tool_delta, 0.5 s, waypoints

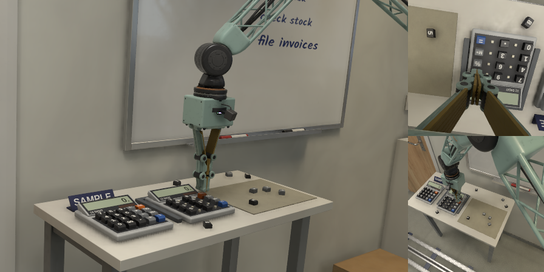R 28 387 1354, 0 100 0, -74 0 -68, 0. Base. Camera 1248, 1 19 98, 100 -8 0

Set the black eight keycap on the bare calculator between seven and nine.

R531521474500500549528 B499500500
